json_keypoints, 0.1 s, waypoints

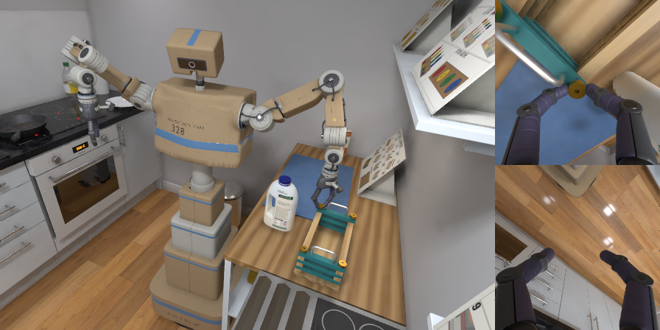R 294 -311 331, 1 0 -100, 80 61 0, 62, tips 0 -40 146, 0 39 147. L 71 581 130, 1 0 -100, 67 -74 1, 21, tips 0 18 146, 0 -19 147. Base. Camera 1076 544 837, -83 -24 -50, -32 94 7
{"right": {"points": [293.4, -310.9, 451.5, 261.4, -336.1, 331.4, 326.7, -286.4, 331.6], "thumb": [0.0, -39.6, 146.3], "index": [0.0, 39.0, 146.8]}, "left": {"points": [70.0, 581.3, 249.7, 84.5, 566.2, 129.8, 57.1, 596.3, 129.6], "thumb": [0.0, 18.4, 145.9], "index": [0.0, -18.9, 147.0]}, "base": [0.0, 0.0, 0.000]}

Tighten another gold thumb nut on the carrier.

{"right": {"points": [293.5, -311.3, 451.4, 261.2, -336.8, 331.3, 327.2, -286.5, 331.5], "thumb": [0.0, -39.5, 146.3], "index": [0.0, 39.6, 146.8]}, "left": {"points": [70.1, 580.7, 250.2, 94.5, 584.2, 130.2, 46.3, 578.0, 130.1], "thumb": [0.0, 22.4, 145.9], "index": [0.0, -22.9, 147.0]}}
